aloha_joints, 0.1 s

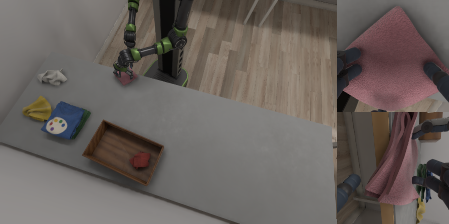R joints -24 -36 102 -1 -34 1, 357 -99 786, 87 38 -31, 28 12 95, 84, tips 0 -51 146, 12 50 147, -12 50 146. L joints -35 2 92 21 -59 146, 436 -69 810, 0 0 -100, 45 -90 0, 80, tips 0 49 145, 12 -48 147, -12 -48 147. Torso joints 679. Base. Camera 823 554 1835, -29 -17 -94, -53 85 1
[-0.612, 0.034, 1.606, 0.360, -1.034, 2.553, 0.63, 0.000, 0.049, 0.145, 0.012, -0.048, 0.147, -0.012, -0.048, 0.147, -0.423, -0.620, 1.779, -0.012, -0.600, 0.017, 0.67, 0.000, -0.051, 0.146, 0.012, 0.050, 0.147, -0.012, 0.050, 0.146, 0.679, 0.000, 0.000, 0.000]

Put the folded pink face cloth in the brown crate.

[-0.611, 0.033, 1.605, 0.362, -1.031, 2.552, 0.63, 0.000, 0.049, 0.146, 0.012, -0.049, 0.147, -0.012, -0.048, 0.147, -0.420, -0.616, 1.777, -0.009, -0.602, 0.012, 0.67, 0.000, -0.051, 0.146, 0.012, 0.050, 0.147, -0.012, 0.051, 0.146, 0.679, 0.000, 0.000, 0.000]
